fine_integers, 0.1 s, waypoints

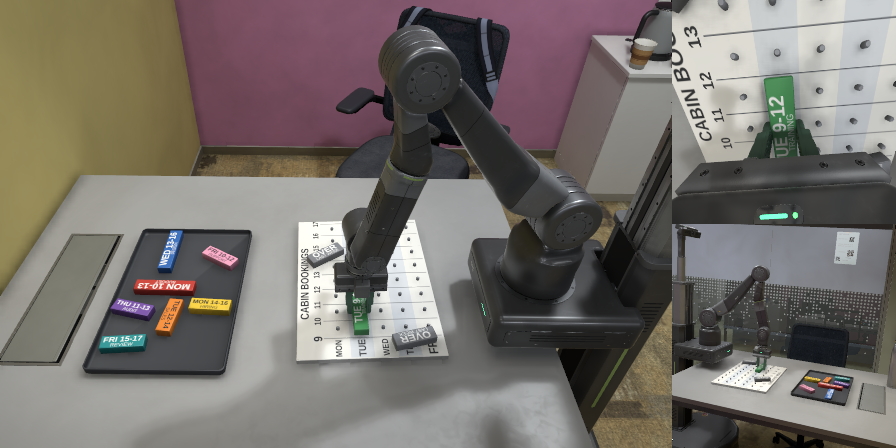R 431 6 30, 0 0 -100, -100 -6 0, 31. Base. Camera 482 793 932, 0 -77 -64, -100 -1 1
43106,589,3030,-22858,21526,74,3122,0,0,0

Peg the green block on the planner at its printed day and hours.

43183,580,2793,-22847,21522,63,2150,31,9,1
